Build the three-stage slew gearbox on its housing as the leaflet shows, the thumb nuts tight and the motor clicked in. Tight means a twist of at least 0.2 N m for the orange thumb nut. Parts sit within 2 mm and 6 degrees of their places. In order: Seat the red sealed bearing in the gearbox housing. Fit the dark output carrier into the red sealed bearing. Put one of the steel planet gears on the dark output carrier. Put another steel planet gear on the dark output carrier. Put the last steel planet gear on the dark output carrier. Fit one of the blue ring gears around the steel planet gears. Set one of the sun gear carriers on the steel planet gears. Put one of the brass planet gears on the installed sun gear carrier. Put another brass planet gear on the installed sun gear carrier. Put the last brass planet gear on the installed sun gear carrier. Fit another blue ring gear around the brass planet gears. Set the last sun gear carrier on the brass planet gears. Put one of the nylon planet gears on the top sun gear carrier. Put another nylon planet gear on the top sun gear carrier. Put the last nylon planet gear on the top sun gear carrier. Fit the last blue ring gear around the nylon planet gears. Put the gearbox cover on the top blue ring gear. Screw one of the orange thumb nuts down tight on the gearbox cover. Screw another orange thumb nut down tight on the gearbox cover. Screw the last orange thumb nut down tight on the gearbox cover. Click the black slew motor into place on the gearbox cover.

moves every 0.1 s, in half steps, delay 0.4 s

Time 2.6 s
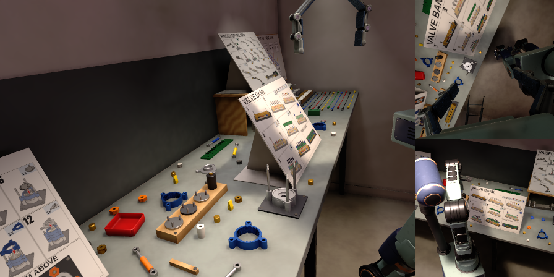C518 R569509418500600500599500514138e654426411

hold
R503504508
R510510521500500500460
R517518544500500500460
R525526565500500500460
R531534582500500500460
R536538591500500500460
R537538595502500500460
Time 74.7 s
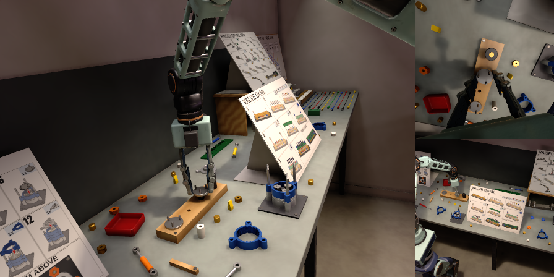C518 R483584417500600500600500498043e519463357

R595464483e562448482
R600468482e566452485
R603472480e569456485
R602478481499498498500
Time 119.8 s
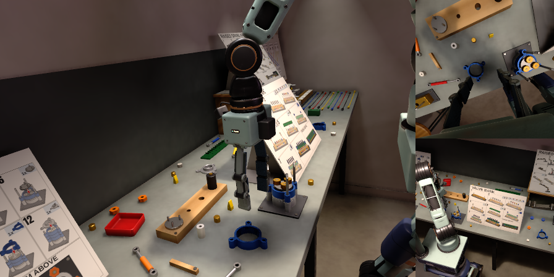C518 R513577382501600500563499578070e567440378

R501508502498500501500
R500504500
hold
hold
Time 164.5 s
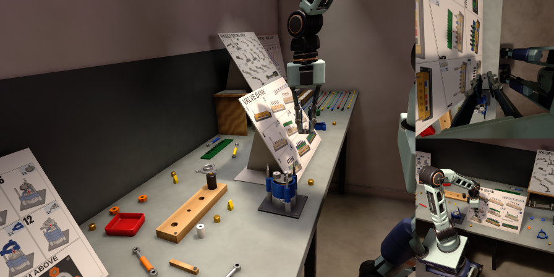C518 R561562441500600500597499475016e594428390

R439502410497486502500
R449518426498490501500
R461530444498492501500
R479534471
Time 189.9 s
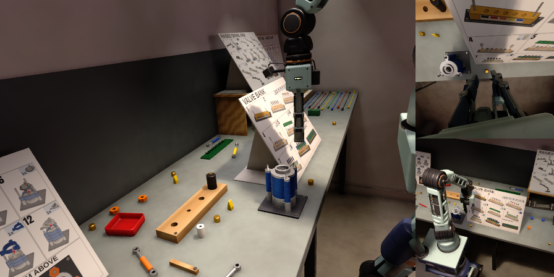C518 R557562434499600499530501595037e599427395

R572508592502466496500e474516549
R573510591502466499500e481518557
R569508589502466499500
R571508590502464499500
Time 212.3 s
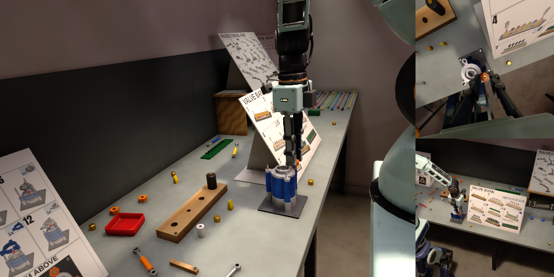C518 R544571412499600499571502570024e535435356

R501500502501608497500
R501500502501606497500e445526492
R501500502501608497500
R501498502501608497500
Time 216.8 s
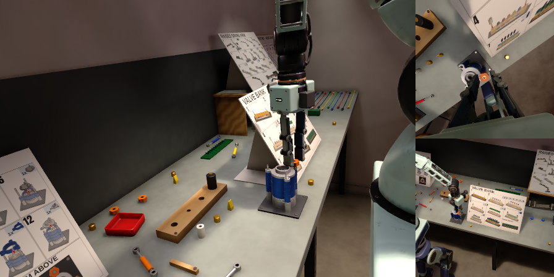C518 R544571413500600498574501567032e533436356

R500500500499392503500
R501500502501392502500
R500500500501392502500
R499500498500418500500
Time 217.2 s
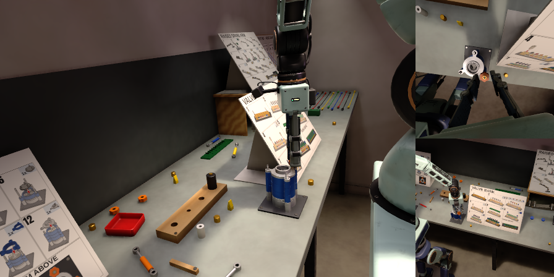C518 R544571412500600498504502600032e540434357

R500500500500460500500
hold
hold
R500500500500500500477
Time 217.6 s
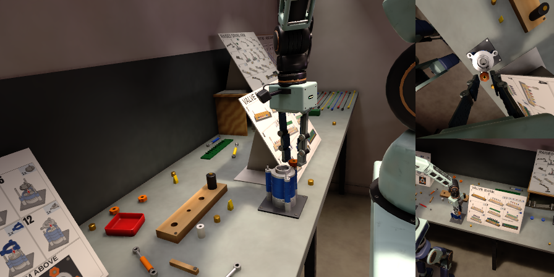C518 R544571413500600499431501573032e546433358

hold
hold
hold
R500498500500508500500
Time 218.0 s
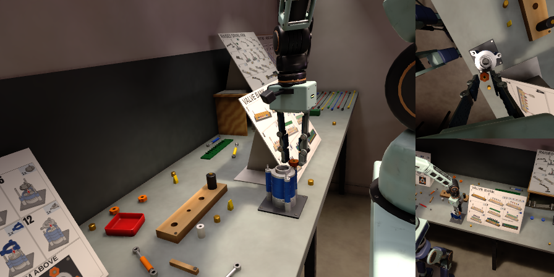C518 R544571413500600499425501566032e547433358

R500498500500546500500e485502498
R500498500500586500500
R500498500500604500500
R500498500501608497500
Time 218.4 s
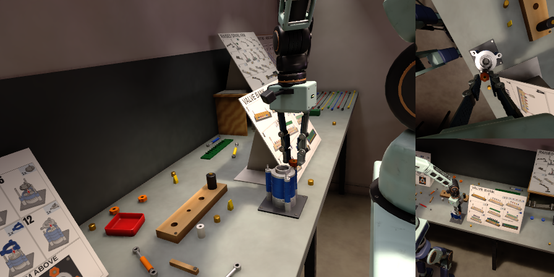C518 R544571413500600499425501566024e547433358

R500498500501608497500
R501498502499608498500
R501498502500608500500
R501498502502608499500e465510493
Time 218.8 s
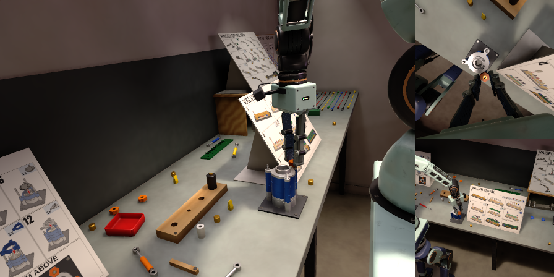C518 R544571412499600499478501597024e543434357

R501498502501608497500
R501498502501608497500
R501498502501606497500
R501498502502606499500
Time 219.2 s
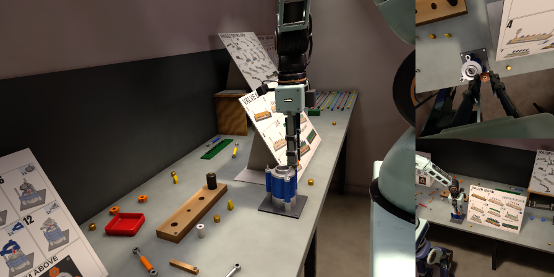C518 R544571412499600498555502583024e538435357

R501498502502606496500e453518489
R501498502502608496500
R501498502501608497500
R501498502501608497500e446528493
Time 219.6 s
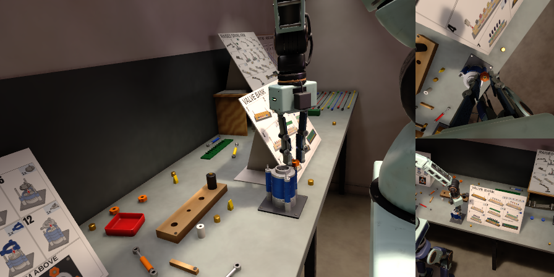C518 R544571412499600498598501518024e530437355

R501498502501606497500
R501498502501606497500
R501498502501608497500e444538493
R501498502502608496500
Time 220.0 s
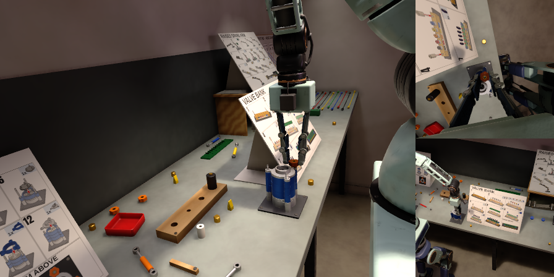C518 R544571412499600498580500440024e521441354

R501498502502606496500
R503498501501606497500
R503498501501608497500e451548497
R501498502501608497500
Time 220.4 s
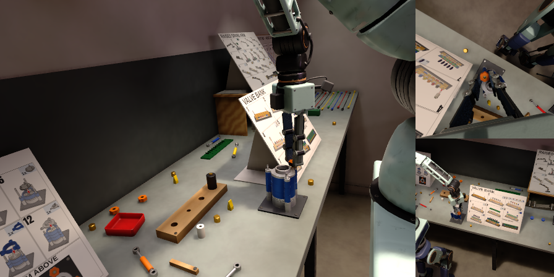C518 R544571413499600498513498401024e510448353

R501500502502608496500
R500500500502600496500e464546494
R500500500501564497500
R500500500502524499500
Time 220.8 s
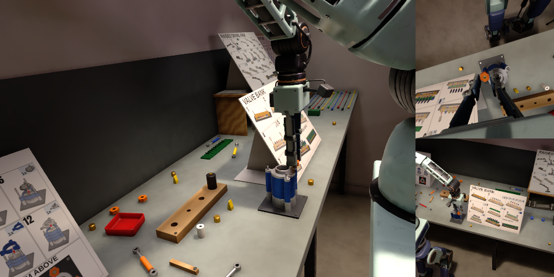C518 R544571413499600498437498422024e499457352

hold
hold
R501500502499498498510
R501500502500498500508
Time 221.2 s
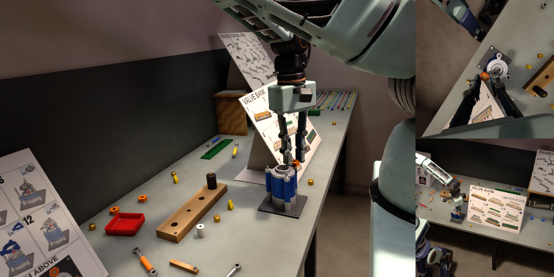C518 R544571413499600498405499469024e493466352

R502500499500500500500
hold
R501500497499492498500
R500500500500454500500
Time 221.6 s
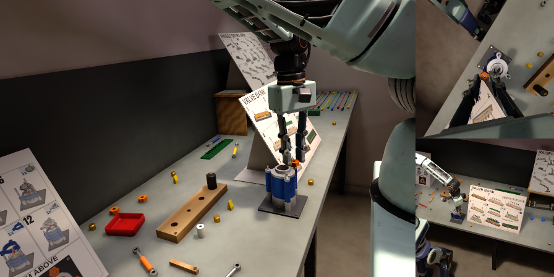C518 R544571413500600498405499469030e492466352

R500500500498414501500e526468500
R502500499498398501500
R500500500498392501500
R499500498498392501500e539456502
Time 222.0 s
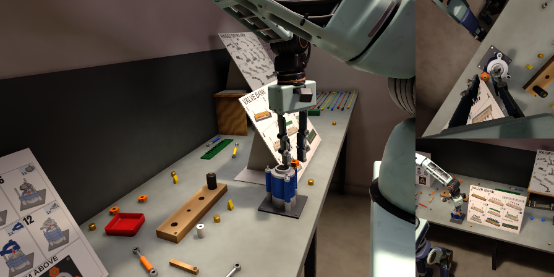C518 R544571413500600499407499463032e493466352

R500500500498392501500
R500500500498394501500
R500498500499394503500e548462501
R500498500499392503500
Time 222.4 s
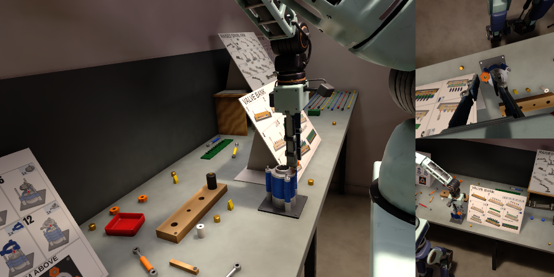C518 R544571413500600498458498409032e500457352

R500500500500392500500
R500500500500392500500
R500500500498392501500
R500498500498392501500e545476507
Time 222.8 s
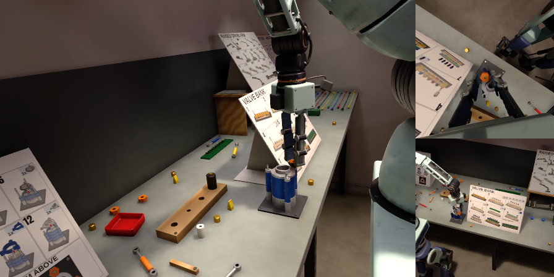C518 R544571413499600498536499407032e510448353

R500498500498392501500
R500500500498394501500
R500500500499392503500
R500500500499390503500e537488503
